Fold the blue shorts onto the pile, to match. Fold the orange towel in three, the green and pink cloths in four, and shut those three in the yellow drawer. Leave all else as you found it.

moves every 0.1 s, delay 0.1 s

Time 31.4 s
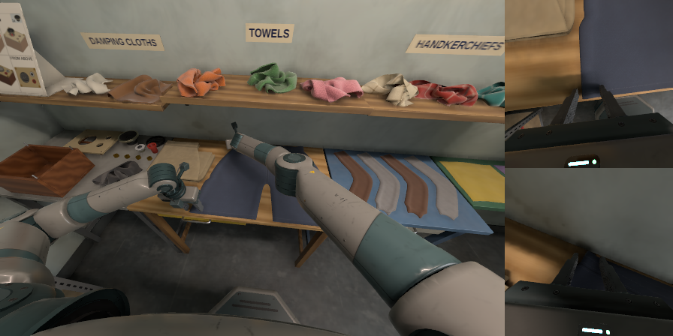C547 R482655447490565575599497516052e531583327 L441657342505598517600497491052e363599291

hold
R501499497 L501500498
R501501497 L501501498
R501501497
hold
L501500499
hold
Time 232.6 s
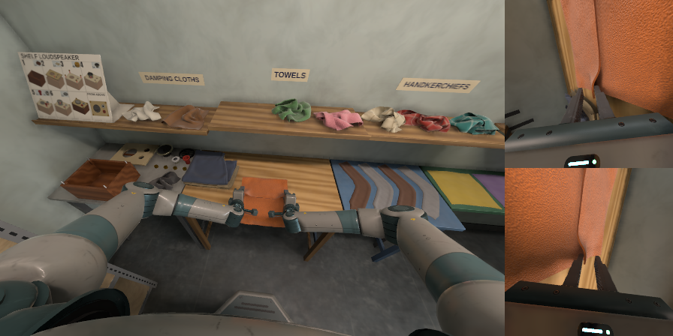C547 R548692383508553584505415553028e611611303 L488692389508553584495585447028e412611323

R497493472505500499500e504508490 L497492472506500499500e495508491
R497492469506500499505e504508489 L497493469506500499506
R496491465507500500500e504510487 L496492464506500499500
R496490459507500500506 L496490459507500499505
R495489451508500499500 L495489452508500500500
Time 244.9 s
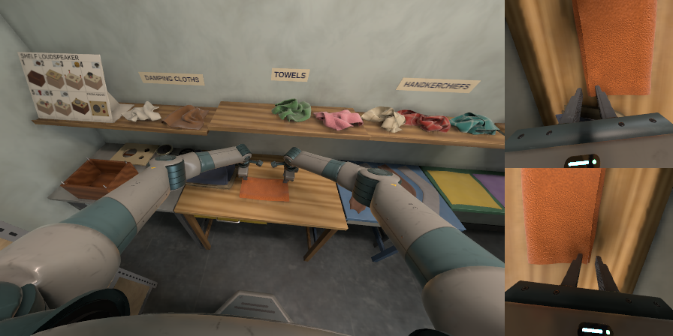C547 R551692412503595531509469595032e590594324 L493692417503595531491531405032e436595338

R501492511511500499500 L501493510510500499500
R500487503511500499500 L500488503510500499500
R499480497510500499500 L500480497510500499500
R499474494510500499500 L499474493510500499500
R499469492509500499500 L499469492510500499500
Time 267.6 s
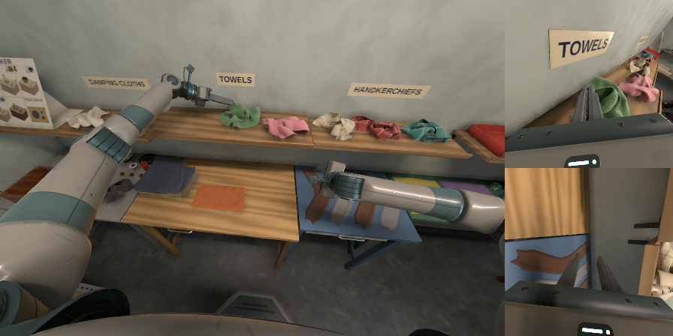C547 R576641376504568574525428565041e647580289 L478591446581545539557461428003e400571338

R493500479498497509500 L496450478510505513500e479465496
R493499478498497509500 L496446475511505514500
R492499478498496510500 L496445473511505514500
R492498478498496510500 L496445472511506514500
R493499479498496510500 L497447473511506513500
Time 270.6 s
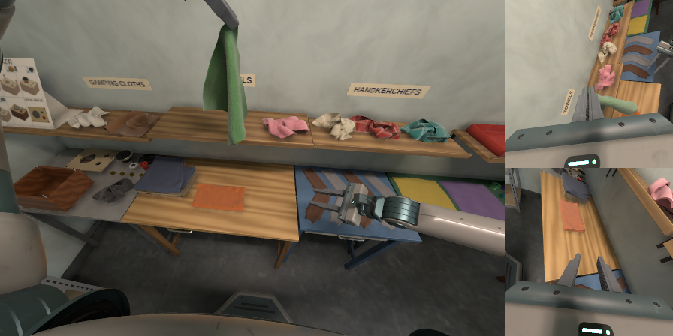C547 R562638345443560556544465583041e664570258 L493511377550566556530547417003e387509326

R495495492498497506500 L513521467503502503500
R495495493498497506500 L512523470502501503500
R496496494498497506500 L511525474502502504500
R497497496499498505500 L510526478502501503500
L509529481
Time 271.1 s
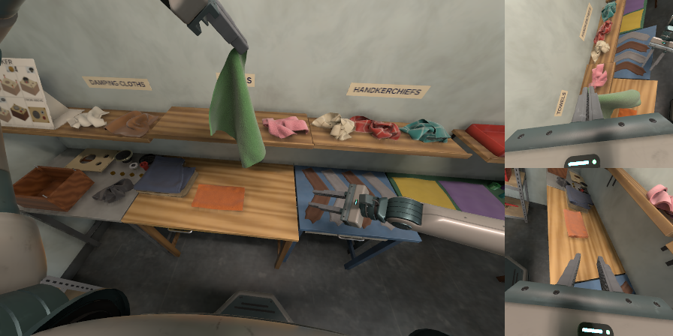C547 R560637342436557552543471585041e665568257 L498520365548567557527551418003e387508326

L508532484501501501500
R498498498500500501500 L507537487
L506542489
L506547490
R499499499 L506550490e502522509
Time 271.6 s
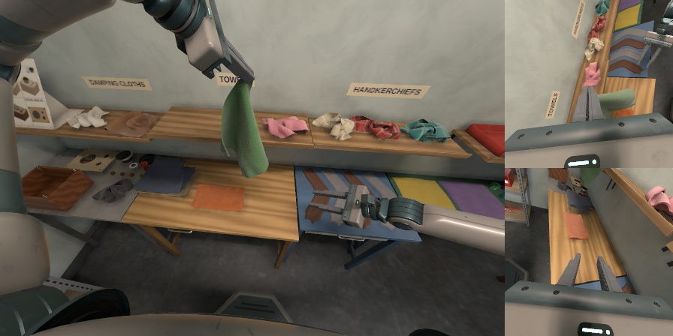C547 R560636342434555552544472585041e665567257 L501535360547567557526552419003e388513329

L505551491
L504551492
L502550493
L501548495
L500544496
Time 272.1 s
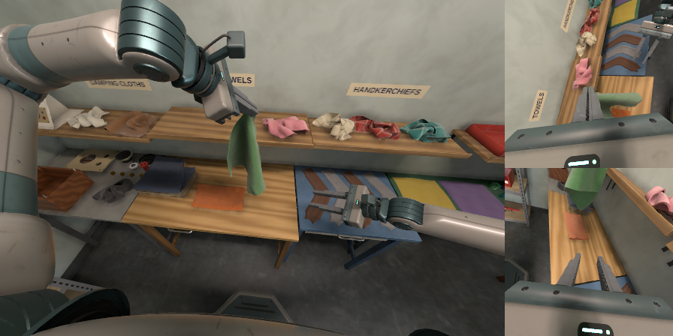C547 R560636342434555552544472585041e665567257 L504555357548567557525552418003e389522333

L500541497
L499538498
L499537498
L499536499
L499535498e500523502
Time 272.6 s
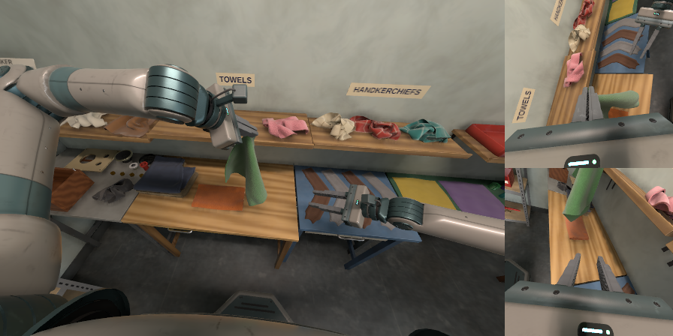C547 R560636342434555552544472585041e665567257 L504571357548567557525552418003e389534335

L499533499e500522501
Re499497505 L498530499e500521501
L498521499
hold
hold
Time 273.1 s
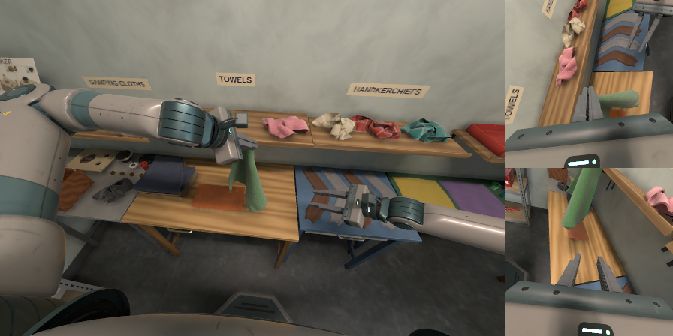C547 R560636342434555552544472585041e665566257 L504583357548567557525552418003e389543336

hold
hold
hold
hold
hold
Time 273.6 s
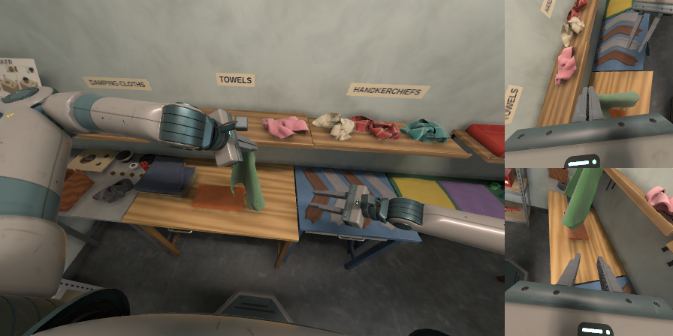C547 R560636342434555552544472585041e665566257 L504584357548567557525552418003e389544336

R498500499
L498499499
hold
hold
L499499499
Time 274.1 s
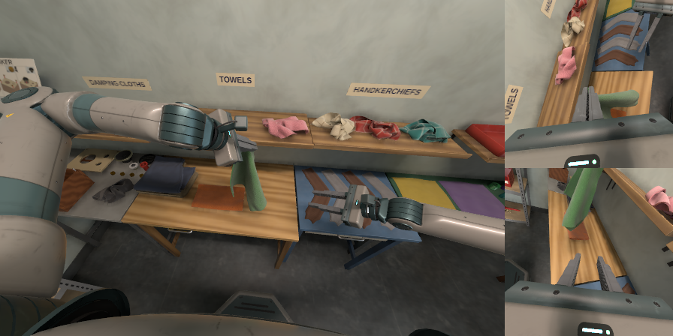C547 R560637342434555552544472585041e665566257 L504584357548567557525552418003e389544336

hold
hold
hold
hold
hold
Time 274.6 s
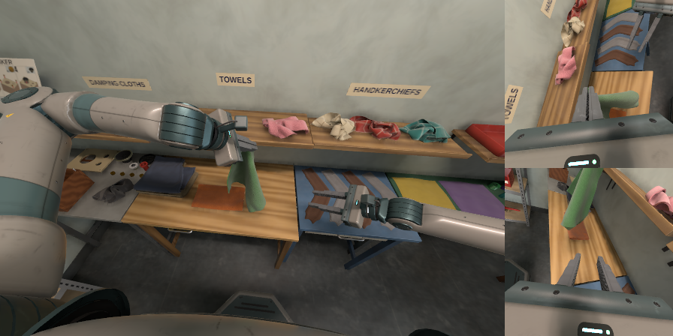C547 R560637342434555552544472585041e665566257 L504584357548567557525552418003e389544336

hold
hold
hold
hold
hold
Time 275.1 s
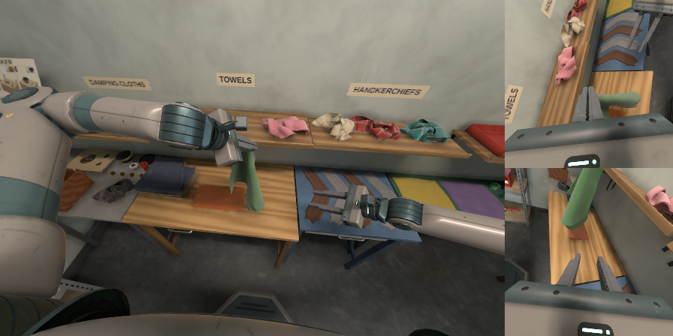C547 R560637342434555552544472585041e665566257 L504584357548567557525552418003e389544336

hold
hold
hold
hold
hold
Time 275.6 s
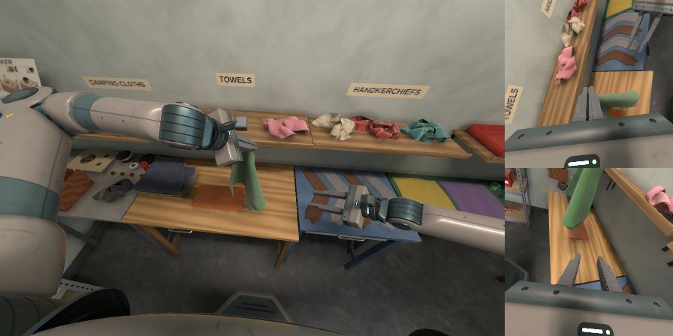C547 R560637342434555552544472585041e665566257 L504584357548567557525552418003e389544336

hold
hold
hold
hold
hold
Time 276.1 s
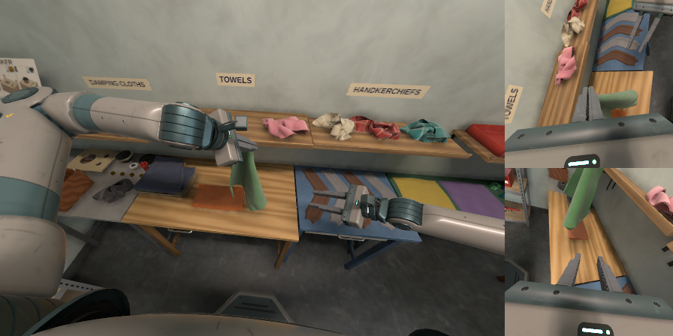C547 R560637342434555552544472585041e665566257 L504584357548567557525552418003e389544336

hold
hold
hold
hold
hold
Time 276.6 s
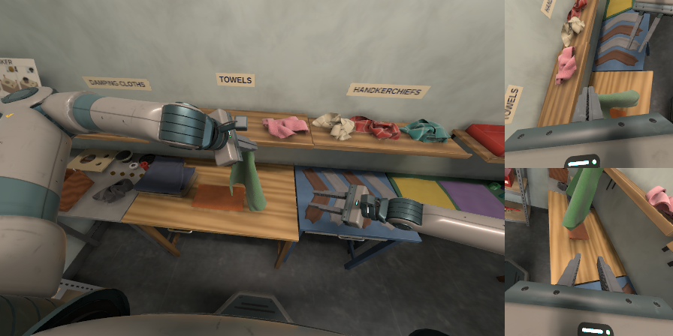C547 R560637342434555552544472585041e665566257 L504584357548567557525552418003e389544336

hold
hold
hold
hold
hold
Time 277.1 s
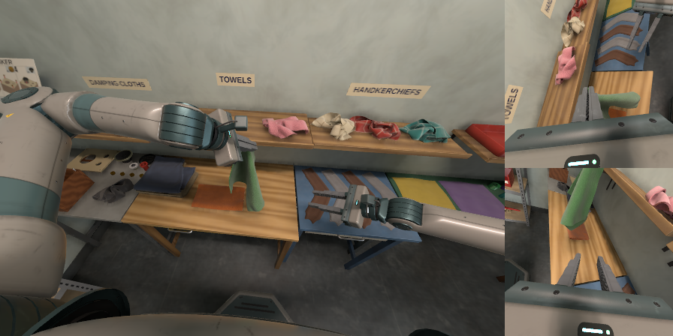C547 R560637342434555552544472585041e665566257 L504584357548567557525552418003e389544336

hold
hold
hold
hold
hold
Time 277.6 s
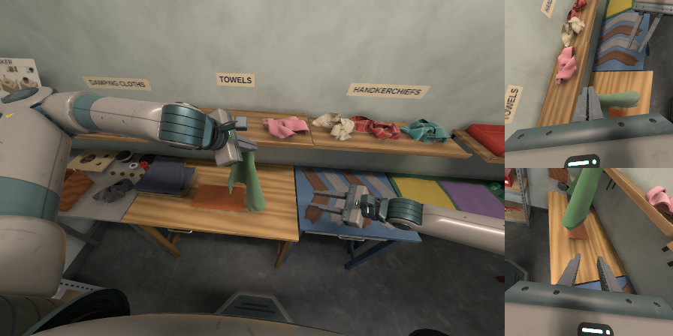C547 R560637342434555552544472585041e665566257 L504584357548567557525552418003e389544336

hold
hold
hold
hold
hold
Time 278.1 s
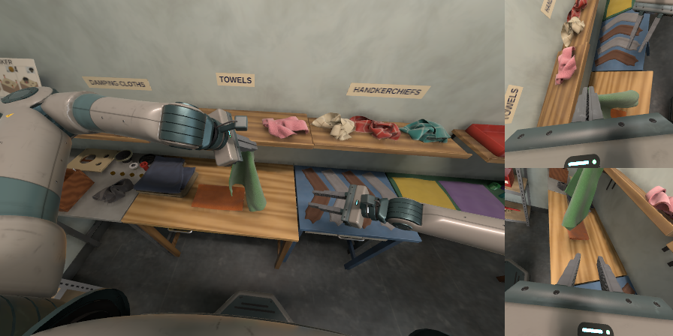C547 R560637342434555552544472585041e665566257 L504584357548567557525552418003e389544336

hold
hold
hold
hold
hold
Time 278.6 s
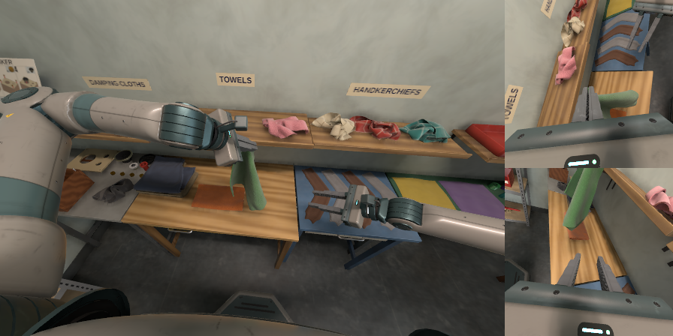C547 R560637342434555552544472585041e665566257 L504584357548567557525552418003e389544336

hold
hold
hold
hold
hold
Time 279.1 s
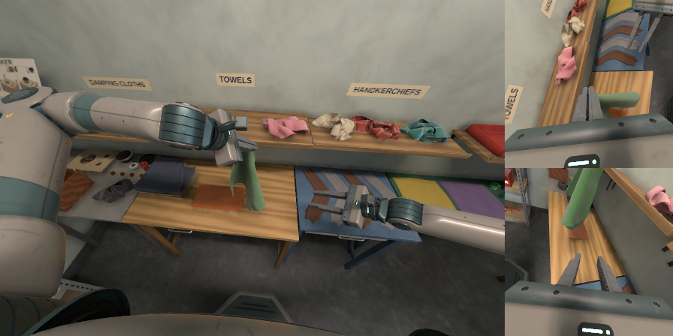C547 R560637342434555552544472585041e665566257 L504584357548567557525552418003e389544336

hold
hold
hold
hold
hold
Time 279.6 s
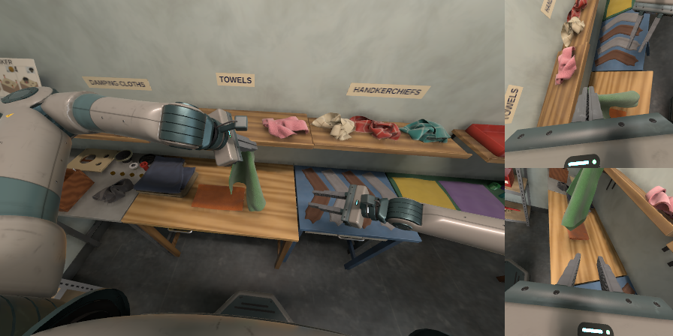C547 R560637342434555552544472585041e665566257 L504584357548567557525552418003e389544336

hold
hold
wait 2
R497503497499497501500 L498502498501506500500
R496507496498495502500 L498505497501513501500
R493510496497493503500 L497508497500518501500
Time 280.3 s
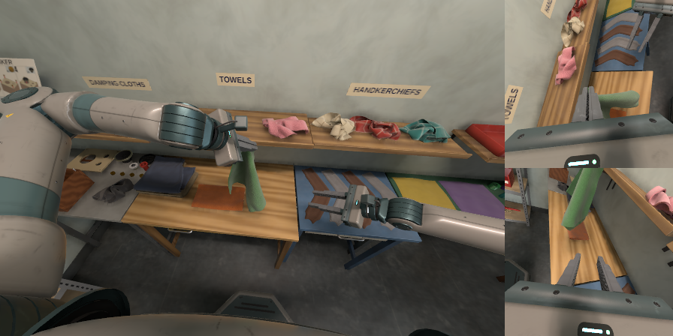C547 R560637342433555550543473586041e664565259 L504584357549567556523552418003e386545334

R494510497496493503500 L497509496500521500500
R492510497496493503500 L497508497500520499500
R496510498497494502500e484454553 L497508497500519499500
R501510499498495501500e482459549 L498507497500519499500
R503511499497495501500e485471539 L498508496500519500500
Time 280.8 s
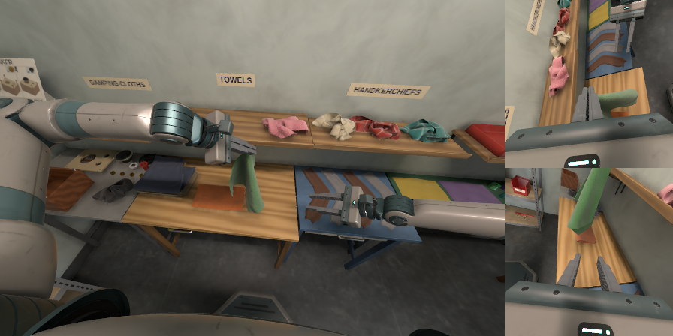C547 R557641341427554542536478591041e662555271 L503588356560567543503552415003e378547328

R502512498497494501500e486483530 L498508496500520500500
R499513495496493502500e487494525 L498509495500521500500
R497514495496493502500e488499523 L498509496500521500500
R496514495496493503500e488502522 L498510497500521500500
R496514496496493503500e488504521 L498510497500522499500
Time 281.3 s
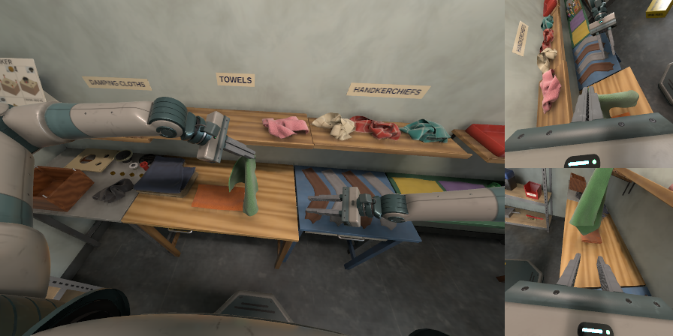C547 R558646340423553534529482594041e657548283 L502592355570567525479552417003e372547323

R496514496496492503500e488506520 L498511497500522499500
R497514496496492503500e488508519 L498511496500523499500
R497515495497493503500 L498510496501523500500
R497515495497493503500 L498510495501524500500
R497516495497493502500e488511517 L498511495501524500500
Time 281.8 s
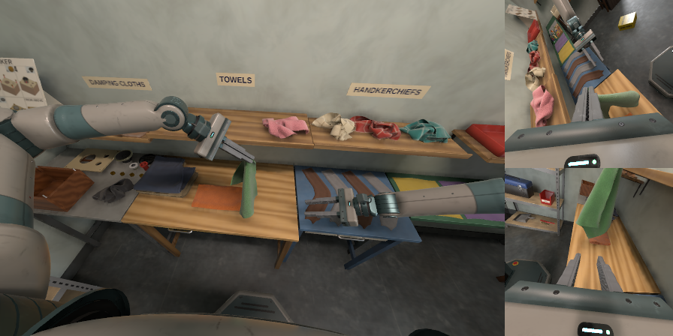C547 R557652339417551523520489597041e653550289 L502596354574567503456552426003e372549323

R497515496496493502500 L498511495500524500500
R497516496496493502500 L498511495500524500500
R497515496496493503500e487514516 L498511495500524500500
R497515496497493503500e487517515 L498512495500524500500
R497515497497493503500e487518514 L498513496500523500500e524513516
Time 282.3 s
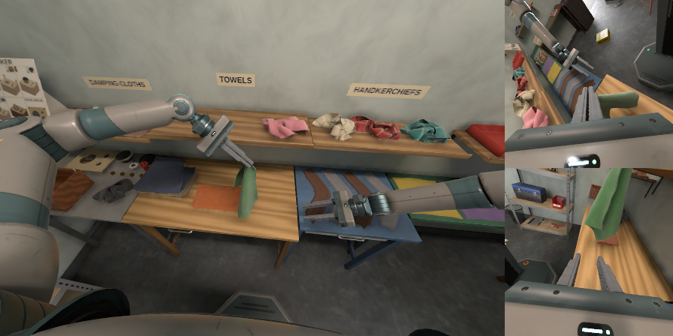C547 R556658338414549512511494599041e648555296 L501601353571567479435552444003e377556327

R497515497497493503500e486518515 L499513496500523499500e529512518
R496514498497494503500e486518514 L500515497500520500500e527511516
R495514499497495502500e488519511 L501517498500515500500e522511512
R494513499498496501500e490519508 L502519498501510500500
R494513499498496501500e491519506 L503521498501506500500
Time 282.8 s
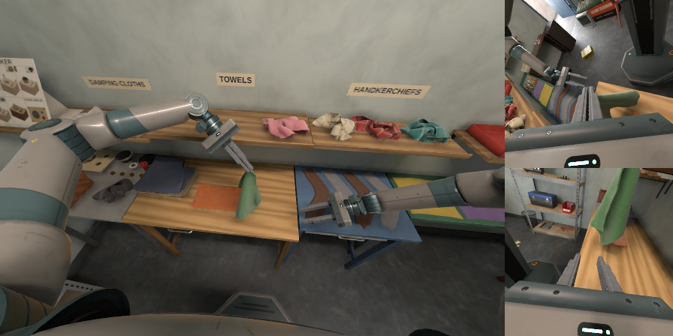C547 R554664337411546502502499600041e643561300 L501607352563566459422552465003e387561333

R494512499499497501500 L504521498501505500500
R494512499499497501500 L505520498500504500500
R494510500499498501500e492517504 L507518498
R495509500e494516502 L508516498500502500500
R496508500e496515500 L510514498
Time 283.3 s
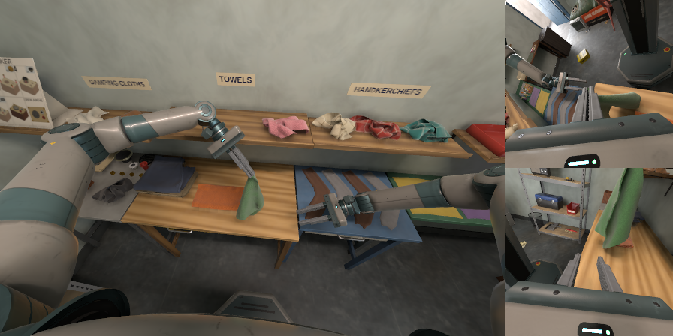C547 R552670337410544497497501600041e640569302 L503616352560566455420552471003e392566335

R496507499e497514499 L512512497
R496506499e498512498 L515511497
R496506499e498512498 L517510497
R496505500e499511497 L519508498
R496504500e499511497 L521506497501500500500
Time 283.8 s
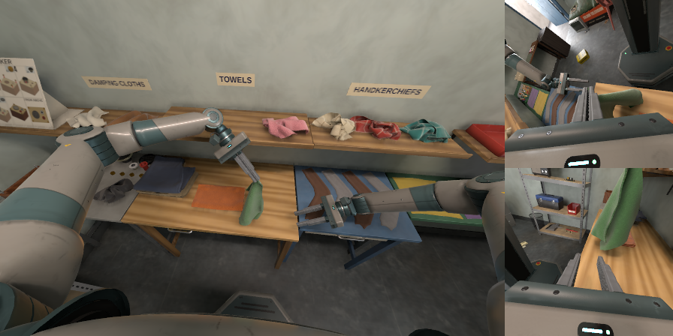C547 R551673337410544496497502600041e640572301 L508621351559566454420552472003e396569337

Re499508498 L518504497
R498500499 L512502497
hold
hold
R498499499
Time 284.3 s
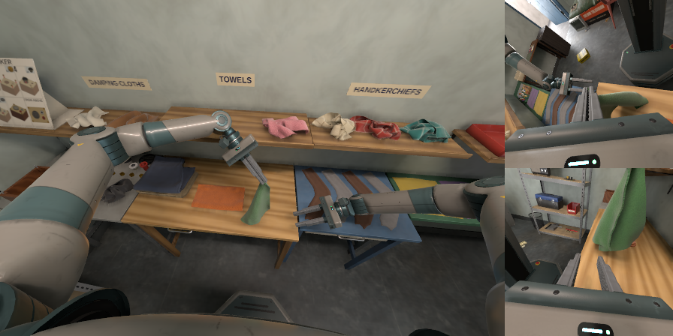C547 R549674337410544496497502600041e640575300 L514623351559567455420552472003e400570338

hold
hold
hold
hold
hold
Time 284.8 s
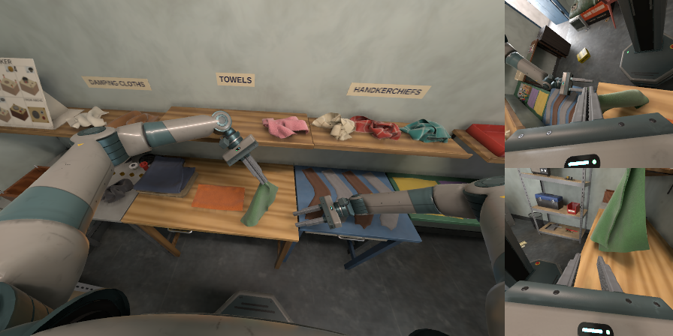C547 R549674337410544497497502600041e640575300 L514623351559567455420552472003e400570339

hold
hold
hold
hold
hold
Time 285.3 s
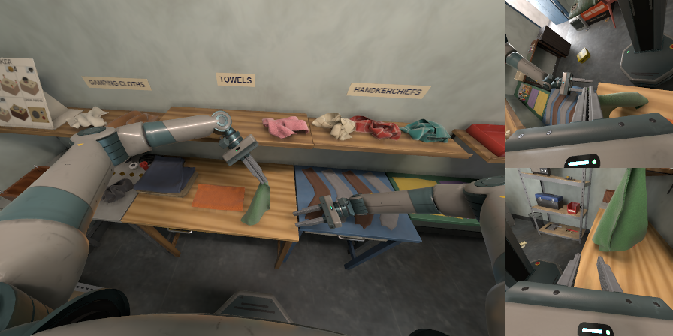C547 R549674337410544497497502600041e640575300 L514623351559567455420552472003e400570339

hold
hold
hold
hold
hold
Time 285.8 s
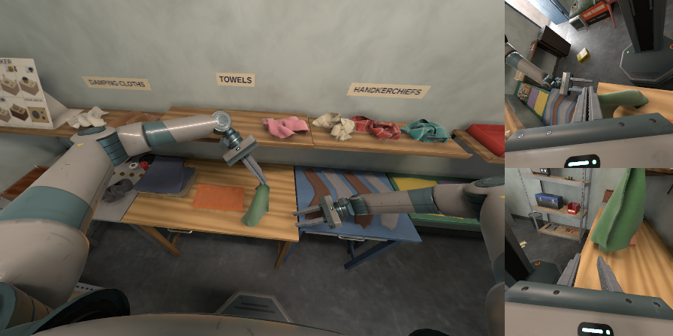C547 R549674337410544497497502600041e640575300 L514623351559567455420552472003e400570339

hold
hold
hold
hold
hold
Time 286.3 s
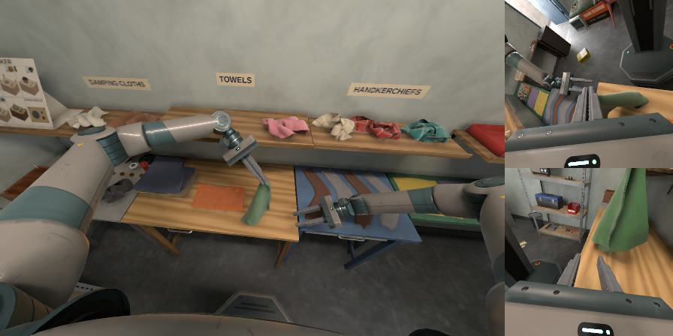C547 R549674337410544497497502600041e640575300 L514623351559567455420552472003e400570339

hold
hold
hold
hold
hold
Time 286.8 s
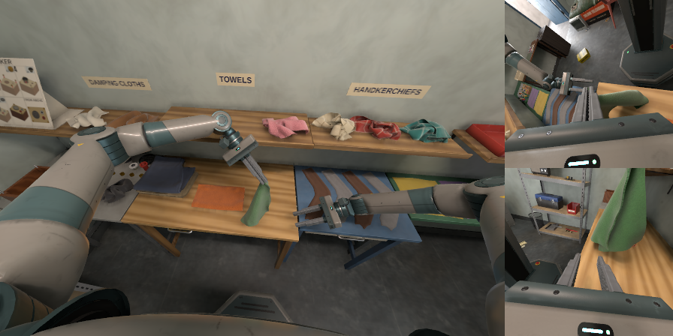C547 R549674337410544497497502600041e640575300 L514623351559567455420552472003e400570339

hold
hold
hold
hold
hold
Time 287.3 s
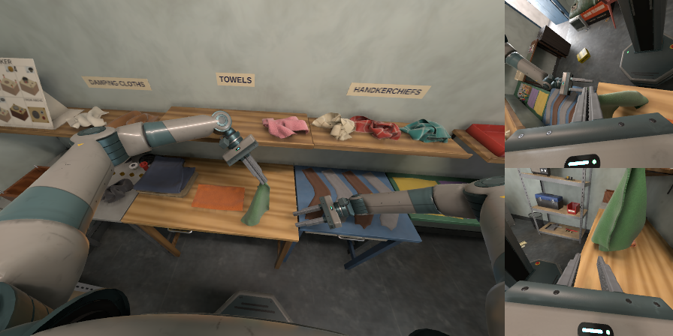C547 R549674337410544497497502600041e640575300 L514623351559567455420552472003e400570339

hold
hold
hold
hold
hold
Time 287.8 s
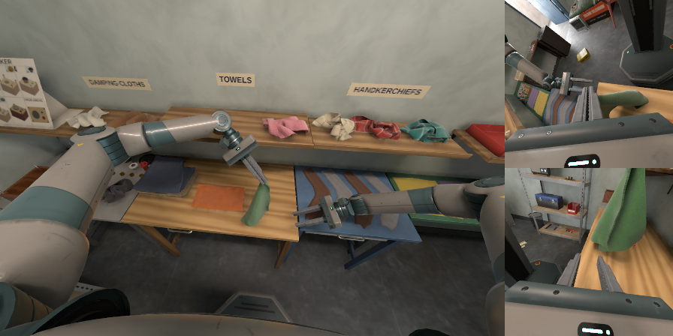C547 R549674337410544497497502600041e640575300 L514623351559567455420552472003e400570339

hold
hold
hold
hold
hold
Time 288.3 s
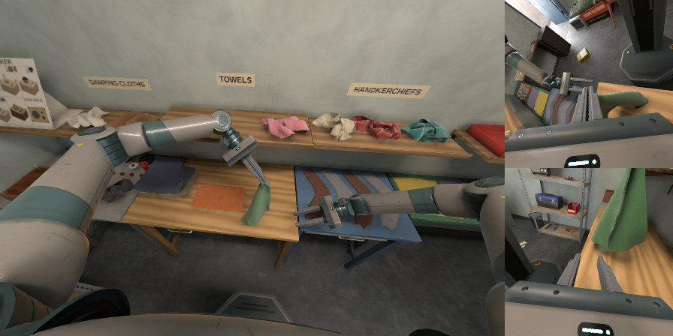C547 R549674337410544497497502600041e640575300 L514623351559567455420552472003e400570339

hold
hold
hold
hold
hold
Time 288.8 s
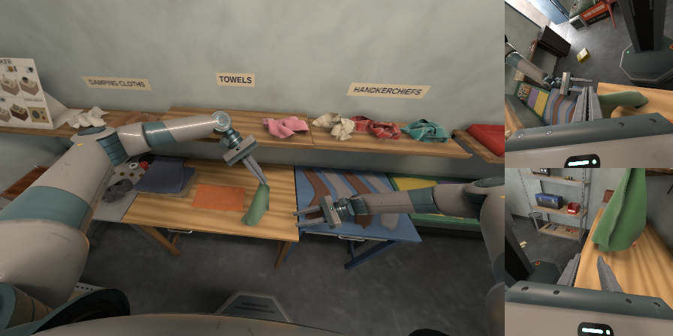C547 R549674337410544497497502600041e640575300 L514623351559567455420552472003e400570339

hold
hold
hold
hold
hold
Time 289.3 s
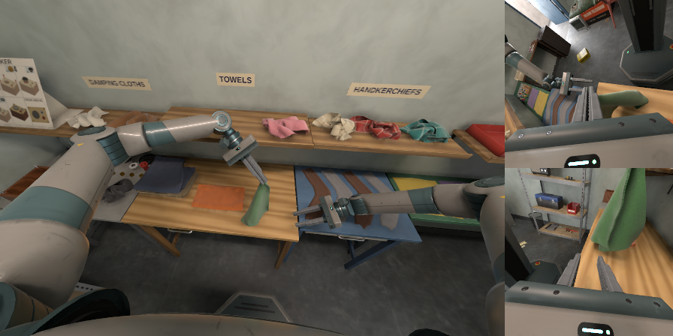C547 R549674337410544497497502600041e640575300 L514623351559567455420552472003e400570339

hold
hold
hold
hold
hold
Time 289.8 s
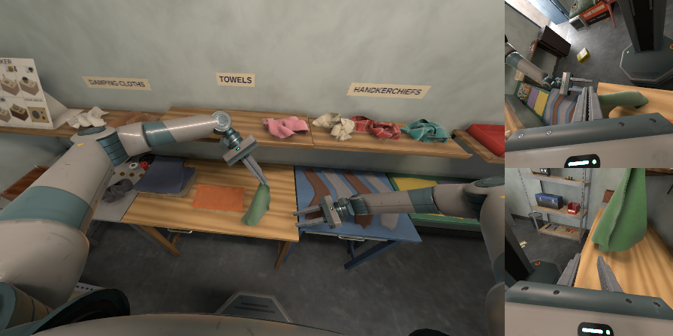C547 R549674337410544497497502600041e640575300 L514623351559567455420552472003e400570339

hold
R498499501501499500497
R488500513502495500497e486511511
R478502526503490500500e472520521
R469503535504487500500e459523531
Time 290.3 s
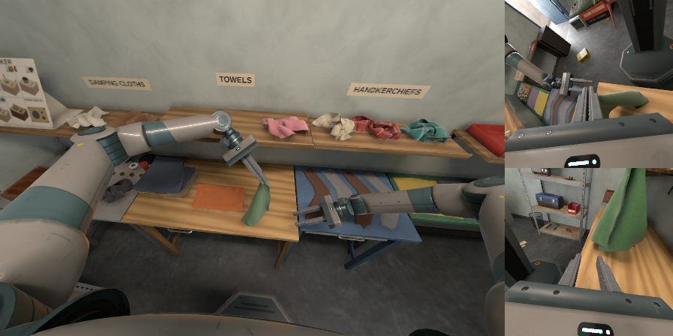C547 R549674338410544496496501600038e639575301 L514623351559567455420552472003e400570339

R466504537504485500500
R466505534504485500500
R467505529504485500497
R469506521505485500500
R471506515505486500500
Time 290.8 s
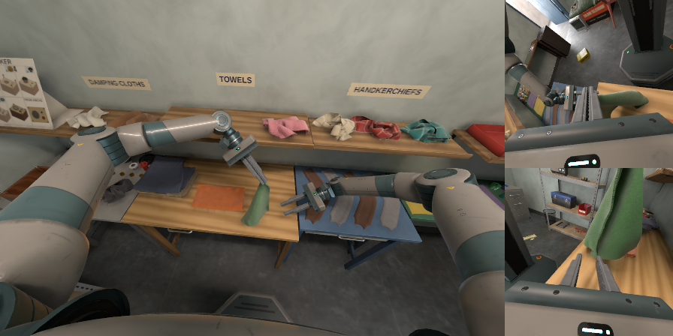C547 R537676352412544480476496597035e621583313 L514623350559567455420552472003e401570338

R473507507504490500500
R473508502
R474510496
R474512492
R476513489
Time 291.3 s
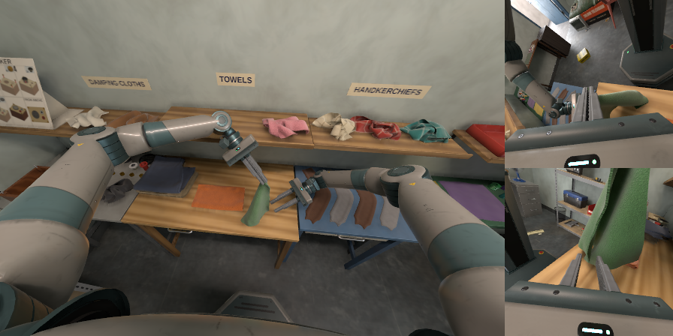C547 R525680355416545471463492593035e606589320 L514623350559567455420552472003e401570338

R479512489
R483509491
R487506493
hold
R497501496
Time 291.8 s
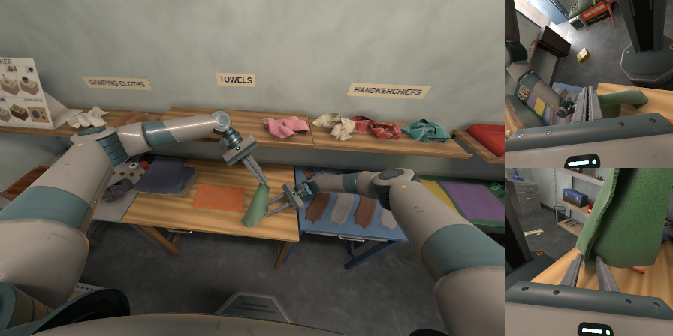C547 R518684352416545471463491593035e603592320 L514623350559567455420552472003e401570338

R499500498
R500500498500500500465
hold
R500499499
hold
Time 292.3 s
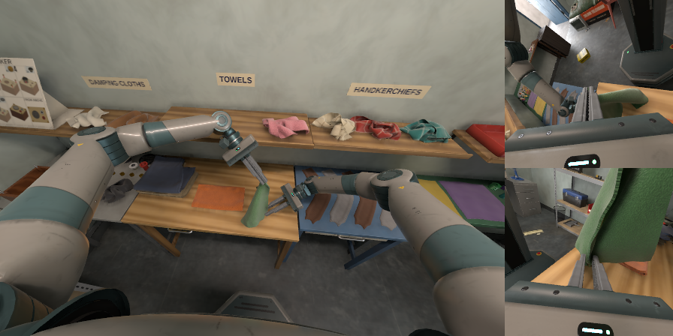C547 R517685352415545471463492593003e603592320 L514623350559567455420552472003e401570338

hold
hold
hold
hold
hold
